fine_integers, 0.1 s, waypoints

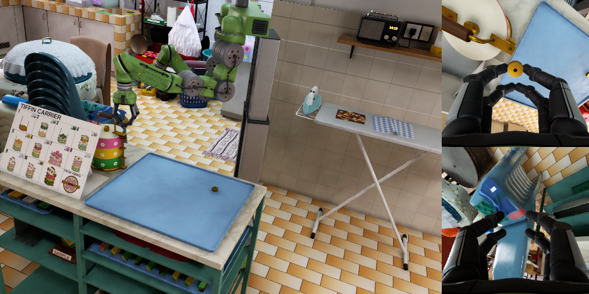R 517 -265 992, 52 -9 -85, -39 86 -33, 35, tips 18 -26 147, 18 25 146, -18 25 146, -18 -26 146. L 486 438 1065, -1 0 -100, -100 -5 1, 21, tips 18 18 146, 18 -19 146, -18 -6 143, -18 7 143. Base. Camera 183 1927 1761, -6 -89 -46, -99 1 11
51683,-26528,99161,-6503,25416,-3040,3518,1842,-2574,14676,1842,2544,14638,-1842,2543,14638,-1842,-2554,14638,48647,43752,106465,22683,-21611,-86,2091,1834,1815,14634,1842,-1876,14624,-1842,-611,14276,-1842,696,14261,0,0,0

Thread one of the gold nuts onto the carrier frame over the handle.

51656,-26471,99194,-6503,25414,-3032,3562,1842,-2595,14681,1842,2576,14645,-1842,2575,14645,-1842,-2586,14646,53418,41895,109969,20244,-24009,-49,637,1834,738,14238,1842,-299,14040,-1842,-296,14153,-1842,435,14152,4,69,0
